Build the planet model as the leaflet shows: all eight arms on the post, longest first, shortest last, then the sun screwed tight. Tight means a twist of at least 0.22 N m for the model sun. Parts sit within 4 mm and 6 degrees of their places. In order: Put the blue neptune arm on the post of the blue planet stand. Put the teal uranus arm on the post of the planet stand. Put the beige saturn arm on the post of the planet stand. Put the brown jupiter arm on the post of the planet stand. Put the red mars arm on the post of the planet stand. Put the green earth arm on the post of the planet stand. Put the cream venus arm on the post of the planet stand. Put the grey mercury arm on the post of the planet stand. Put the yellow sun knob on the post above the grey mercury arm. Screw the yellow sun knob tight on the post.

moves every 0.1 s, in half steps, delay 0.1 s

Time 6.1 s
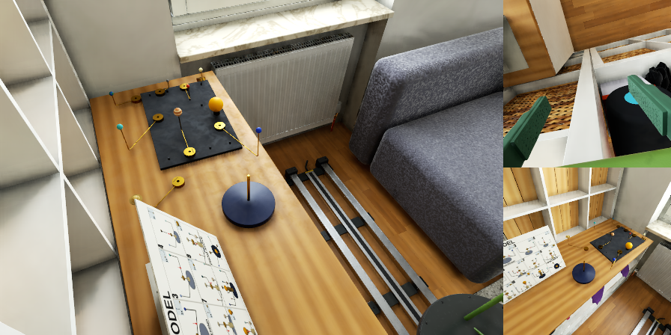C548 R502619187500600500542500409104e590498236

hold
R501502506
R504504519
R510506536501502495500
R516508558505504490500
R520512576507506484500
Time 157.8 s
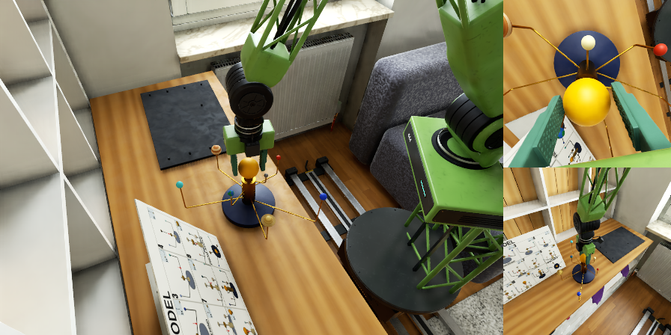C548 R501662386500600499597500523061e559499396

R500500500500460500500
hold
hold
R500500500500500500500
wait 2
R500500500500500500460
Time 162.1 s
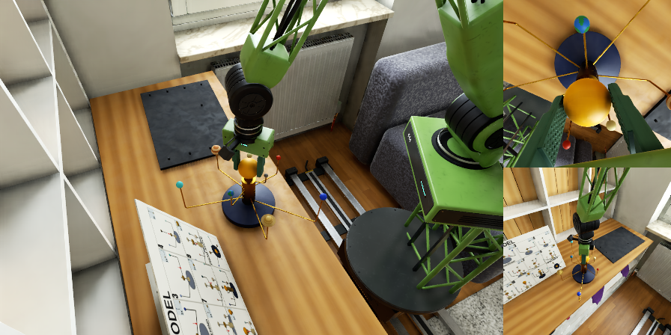C548 R501662385500600500408500539052e558499396

R501500502500504500514
hold
hold
hold
R501498502
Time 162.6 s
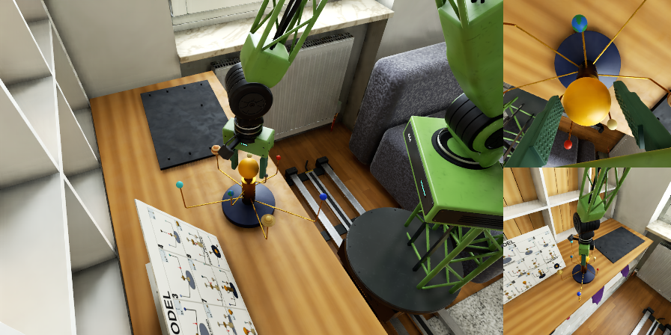C548 R501662386500600499408501540067e558499396

R501490502
R500478500
R500454500
R500432500
R511418503
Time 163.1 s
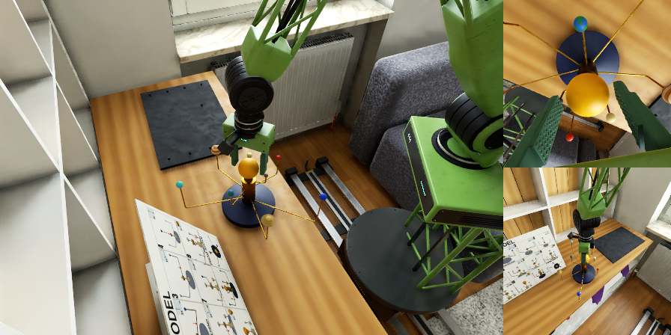C548 R501657386500600500409501540067e563496397

R524414504
R542426508
R554448508
R545470506
R530482503
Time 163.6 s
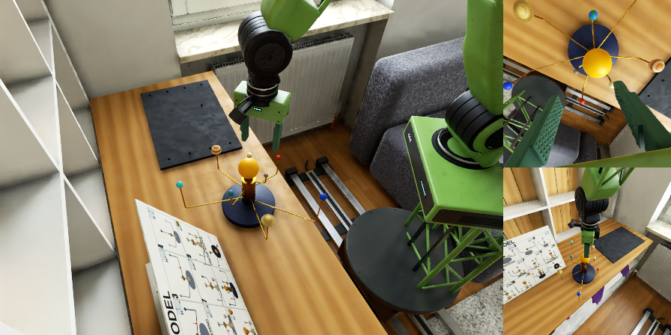C548 R508638387500600500409500540067e582485400

R514492503502500499500
hold
R500500500
hold
hold
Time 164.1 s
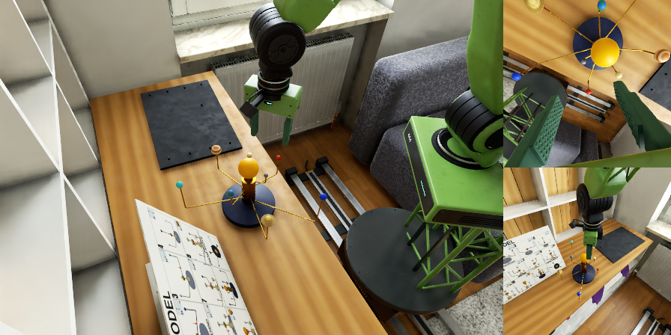C548 R514635388500600500409500541067e587483401

hold
hold
hold
hold
hold
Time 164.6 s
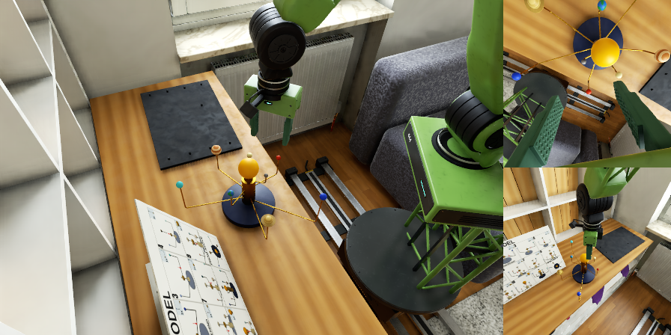C548 R514635388500600500409500540067e587483401

done
